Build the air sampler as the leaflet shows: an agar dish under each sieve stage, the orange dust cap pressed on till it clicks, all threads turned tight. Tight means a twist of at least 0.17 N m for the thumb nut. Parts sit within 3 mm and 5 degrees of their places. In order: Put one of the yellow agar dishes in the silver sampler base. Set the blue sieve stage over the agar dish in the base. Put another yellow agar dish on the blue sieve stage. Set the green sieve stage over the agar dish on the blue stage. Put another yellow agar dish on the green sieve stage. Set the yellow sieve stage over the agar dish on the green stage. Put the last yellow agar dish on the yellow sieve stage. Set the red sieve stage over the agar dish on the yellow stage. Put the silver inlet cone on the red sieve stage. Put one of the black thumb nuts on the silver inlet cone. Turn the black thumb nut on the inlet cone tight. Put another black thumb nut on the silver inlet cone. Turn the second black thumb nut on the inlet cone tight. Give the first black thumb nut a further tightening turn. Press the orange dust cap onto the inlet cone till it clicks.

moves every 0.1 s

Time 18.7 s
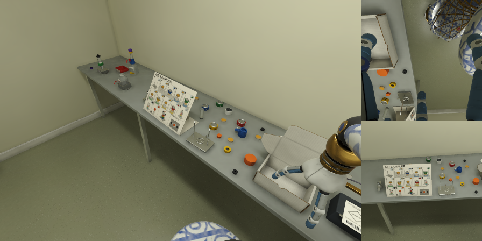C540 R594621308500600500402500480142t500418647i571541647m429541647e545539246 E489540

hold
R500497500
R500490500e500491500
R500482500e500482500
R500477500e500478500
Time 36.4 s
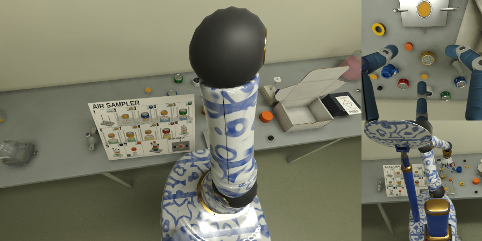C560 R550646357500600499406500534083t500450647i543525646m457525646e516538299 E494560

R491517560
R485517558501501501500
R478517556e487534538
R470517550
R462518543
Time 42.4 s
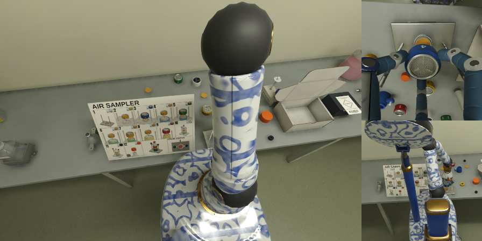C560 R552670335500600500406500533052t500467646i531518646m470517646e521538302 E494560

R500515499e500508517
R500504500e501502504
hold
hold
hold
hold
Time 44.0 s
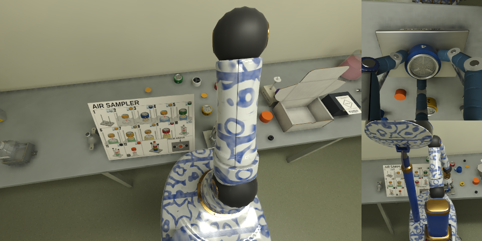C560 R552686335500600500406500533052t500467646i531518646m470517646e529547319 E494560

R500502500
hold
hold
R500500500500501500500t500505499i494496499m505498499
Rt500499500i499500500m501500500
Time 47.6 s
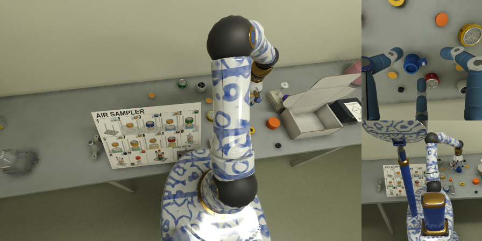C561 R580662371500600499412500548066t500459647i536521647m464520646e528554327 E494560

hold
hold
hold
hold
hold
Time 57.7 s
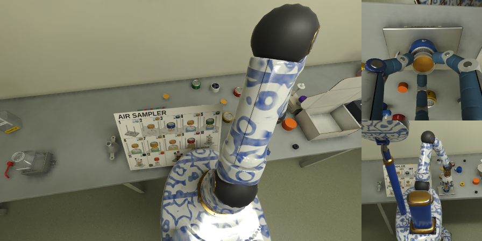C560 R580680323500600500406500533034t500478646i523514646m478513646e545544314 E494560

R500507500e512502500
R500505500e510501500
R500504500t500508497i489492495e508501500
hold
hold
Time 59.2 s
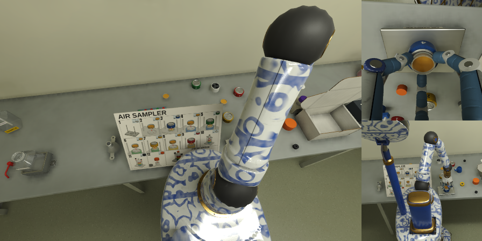C560 R580681323500600500405500533037t500476647i524514647m477514646e550544313 E494560

R500474501500501500500t500498500i502501500m498501500
R500456501t500491500i506503500m494504500
R500443501500500500500t500486500i511506500m489506500
R499439501t500482500i514508500m485509500
R498444504499499500500t500483500i515508500m484509500
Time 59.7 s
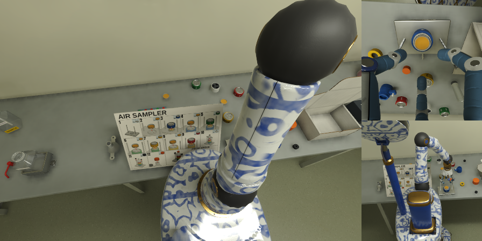C560 R580657324500600501406500533061t500462647i534520647m467519646e538532291 E494560

R493460514499496500500i509505500m490506500
R486477528499494500500t500494500m495503500
R479495544499491500500
R474508553499488500500
R471514557500487500500
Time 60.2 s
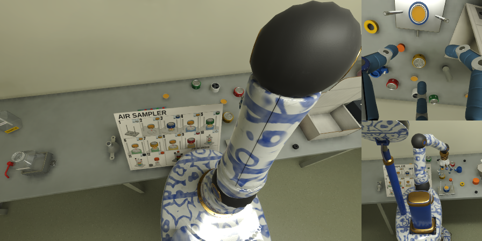C560 R571647341501600499402501520083t500451647i543524647m457525646e533532291 E494560

R471516557501486501500e479519546
R471516557501484501500e482521543
R470516558501483501500e485523540
R471515557502484501500e488525536
R471515557502484501500e490527535
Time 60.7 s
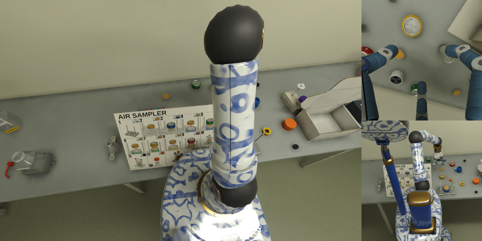C560 R555655372500600499400500490083t500450647i543524647m457525646e523545315 E494560

R471516557501483501500e492530534
R471516558501483500500e493533534
R471516558502484500500e494536533
R471516559502485501500e497541533
R472516558502486501500e500547532
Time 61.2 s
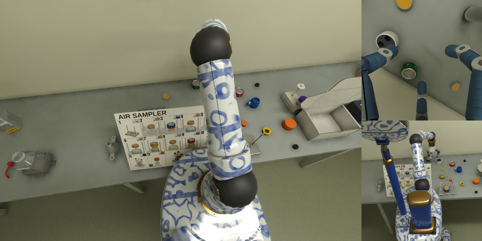C560 R539664404501600499408500461083t500450647i543525647m457525646e520565334 E494560

R472516557502487501500e503553531
R476520550502489501500
R481524541502492501500
R489525525502495501500
R497523509
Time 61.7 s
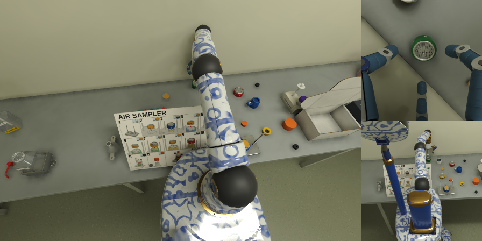C560 R527676427500600499416500445083t500450647i543525647m457525646e523594348 E494560

R500514502
hold
hold
R501499500500500500500
hold
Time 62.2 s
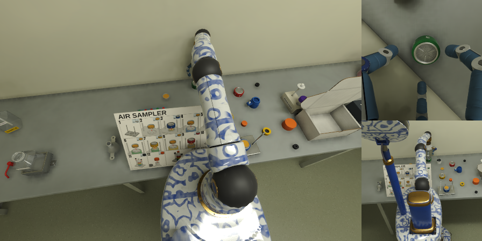C560 R527679427500600500417500445083t500450647i543525647m457525646e523596349 E494560

R500500500
Rt500503500i498499500m502498500
R499503498t500505500i496498500m504497500
R499506495t500505500
R499510495t500505500i496498500m504498500
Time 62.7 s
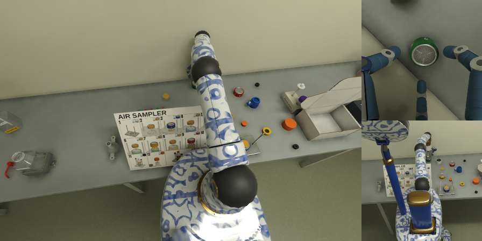C560 R527681426500600500417500445075t500455647i540523647m460523646e523596348 E494560

R499513497t500505500i496498500m504498500
R499515498t500505500i496497500m504498500
R499515498t500505500i496497500m504498500
R499513499t500505500i496497500m504498500
R500509500t500505500i495498500m504498500
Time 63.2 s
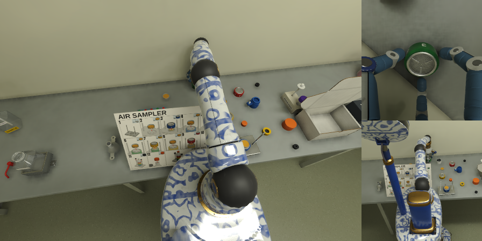C560 R526689425500600500417500445062t500463647i534519647m465520646e522599349 E494560

R500505500t500506500i495498500m504498500
Rt500506500i495498500m504498500
R500500500t500506500i495497500m504498500
Rt500502500i499499500m501499500
Rt500504498i494496498m505497498
Rt500508497i490494496m510494497
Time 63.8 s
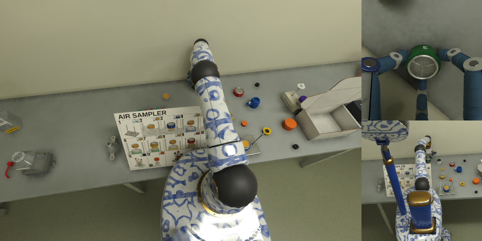C560 R526690425500600500417500445054t500467647i531518647m468519647e522599349 E494560

Rt500510497i488492496m512493497
R500500500
R501498499m511494497
R503490496500501500500
R505481489500503500500t500509497i488494496
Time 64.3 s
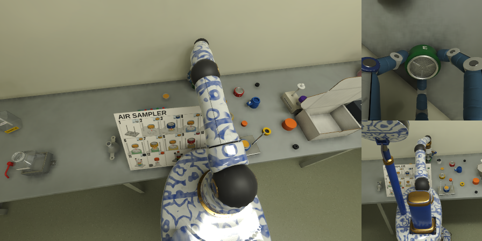C560 R527688425500600500416500445052t500468647i530517646m469518646e522597348 E494560

R513476474500505499500e490455486
R521475459500508499500e490444479
R526475450500511500500e496443474
R528475445499513500500e500447472
R528476445499514500500e503453471
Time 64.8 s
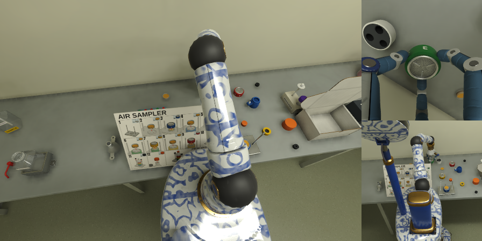C560 R538675403500600501408500460052t500468646i530518646m469518646e519569337 E494560

R528476445499515500500e505458470
R529477445498515499500
R529476445498516499500
R529476445499517500500
R529477445499517500500
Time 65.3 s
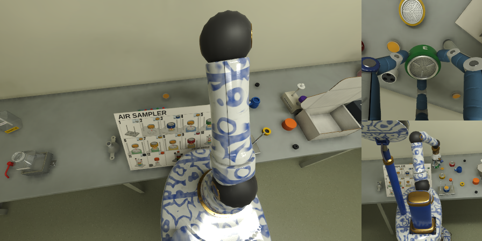C560 R554663373500600502401500489052t500468646i530518646m469518646e524547318 E494560

R529477445498516500500e509474464
R529476446498516500500
R528476446499515500500
R529476445499514499500
R529478445498514499500
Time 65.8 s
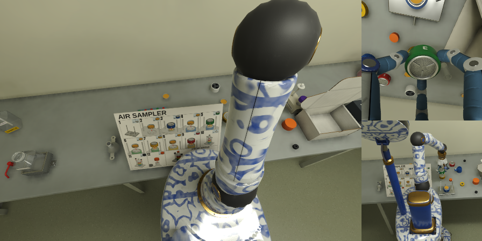C560 R569650343500600502402500518052t500468646i530518646m469518646e532533294 E494560

R528482448498512500500
R523495458499509500500
R517511470499507499500
R510531485
R504545495499502499500
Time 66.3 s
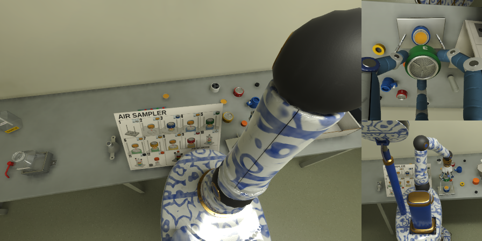C560 R579653323500600501405499533052t500468646i530518646m469518646e538531286 E494560

R502542499
R502530498e505514536
R501515499e503508519
R500505500500500500500e501503505
R500500500e500500499
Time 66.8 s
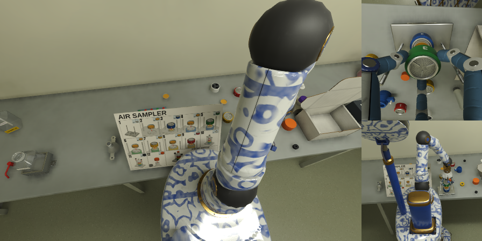C560 R580667322500600500406500534052t500468646i530518646m469518646e539537303 E494560

hold
R500500500
R500507500
R501514500
R501518501
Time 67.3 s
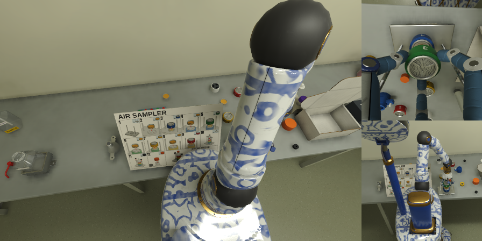C560 R580670323500600500406500534052t500468646i530518646m469518646e541538305 E494560

R500519500
R500517500
R500514500t500508498i489493497m512494496
R500509500
R500506500
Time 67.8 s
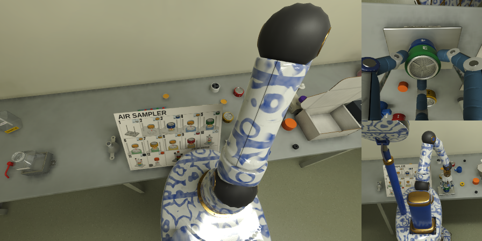C560 R580679323500600500406500534052t500468647i530518646m470518646e547542312 E494560

R500505500
R500505500
hold
hold
R500500500
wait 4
Ri488495496m510494497
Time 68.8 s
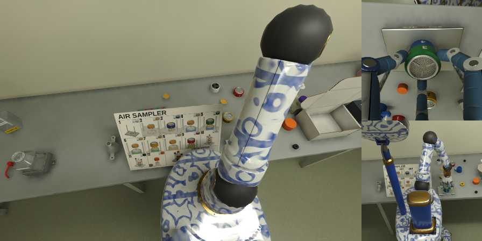C560 R580680323500600500406500534052t500468647i530517646m470518646e549543313 E494560

hold
R500500500
Ri488495497
Rt500504499i495497499m505497499
R500501500500499500500t500499500i500499500m501500500
R500500500i501500500m499501500e504499498
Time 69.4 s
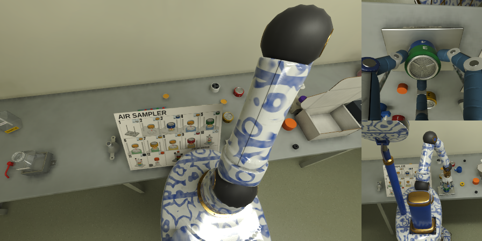C560 R580680323500600500406500533053t500467647i531518646m469518646e549543313 E494560

Rt500498500i501501500m499501500e504498496
R500492500t500498500i502501500m498501500
R500482500500501500500t500497500i503502500m497502500
R500467500t500497500i503502500m497502500
R500452501t500496500i501501500m498501500
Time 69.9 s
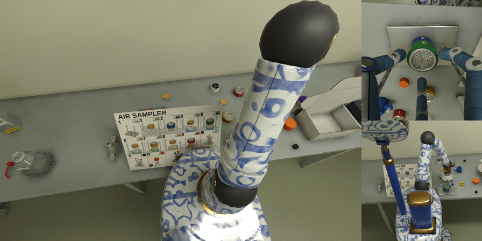C560 R580672323500600501406500533061t500463647i534519647m466520646e544538305 E494560

R500444501m500500501
R499443500
R499453505
R498468513
R495486527
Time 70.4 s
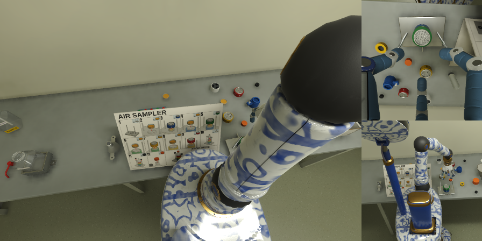C560 R579646326500600501406500534063t500460647i534520646m466520647e540529279 E494560

R492504540499499500500
R490517548
R490523552
R489525554e486525556
R489526555501499500500e489528551
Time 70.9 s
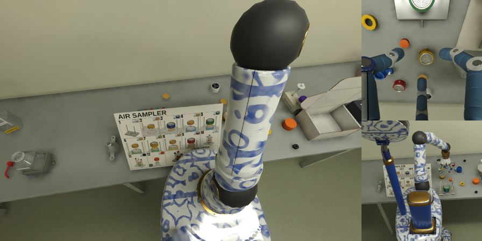C560 R574654351500600499406501533063t500460647i534520646m466520647e532539307 E494560

R489527555e493530545
R489527555502499501500e495531541
R488526554
R489526554
R490528550
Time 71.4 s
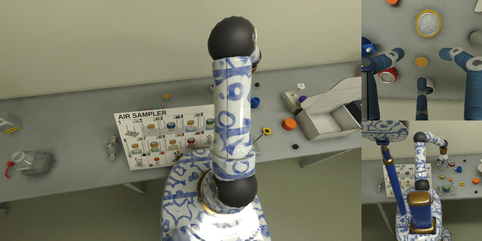C560 R568669381500600499405500531063t500460647i534520646m466520647e529557330 E494560

R492531541
R495530527
R498527513
R500518503e499512507
R500507500501499500500e498504502
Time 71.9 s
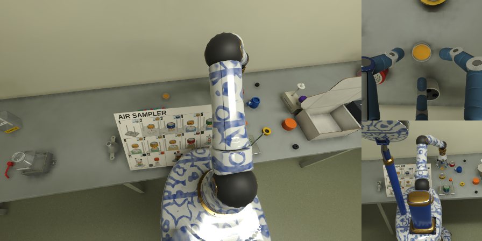C560 R566683393500600500405500531063t500460647i534520646m466520647e529571340 E494560

hold
hold
R500501500t500501500m501499500
R500506499t500506500i496497500m505497500
R501512499
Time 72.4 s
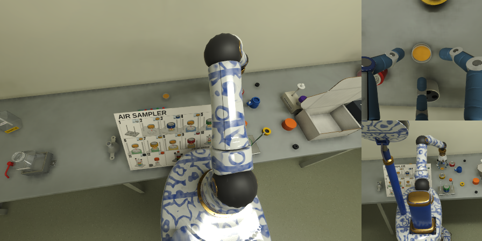C560 R566684393500600500405500530061t500462647i534519647m467519647e530572340 E494560

R501515499t500506500i496498500m505497500
R500514499t500506500i496498500m505497500
R500512499t500506500i496498500m505497500
R500508500t500506500i496498500m505497500
R501503500t500506500i496498500m505497500
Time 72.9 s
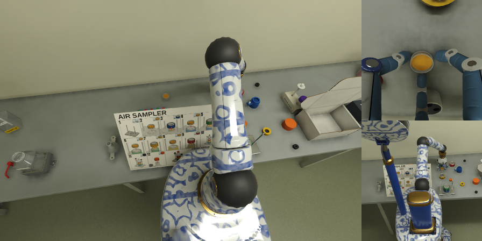C560 R566691393500600500405500530044t500472647i527516646m475515647e531575342 E494560

Rt500506500i496498500m505497500
R500500500t500506500i496498500m505497500
Rt500506500i496498500m505497500
Rt500503499i497498499m504497498
R500501500t500506497i492495497m508495496
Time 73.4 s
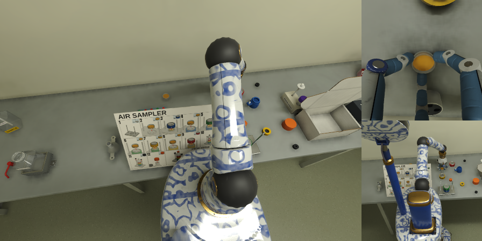C560 R566691393500600500405500530035t500477648i525515647m479513647e531575342 E494560

Rt500509496i488493495m512493494
hold
Rt500509496
hold
R500498499t500508496
R501490495
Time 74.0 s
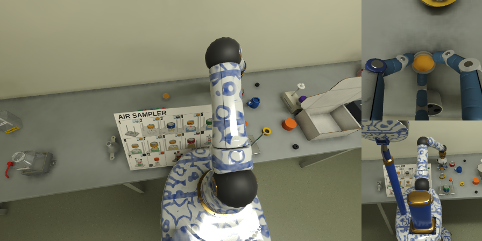C560 R566691392500600500405500530034t500478646i524514646m479512647e531575342 E494560

R502481489
R505473476
R508468462500501500500e497464476
R510466454
R510466450
